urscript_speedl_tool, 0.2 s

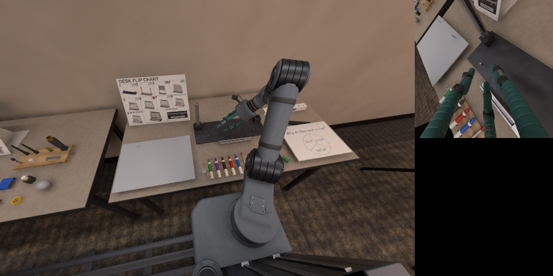R 86 620 565, -66 75 4, -2 -7 100, 46. Base. Camera 734, 0 79 61, 100 0 0

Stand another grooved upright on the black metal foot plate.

speedl(in_tool([-0.088, -0.051, -0.021, 0.15, -0.70, -0.13]), a=5)
rq_move(164)
set_base([0.000, 0.000, 0.00])
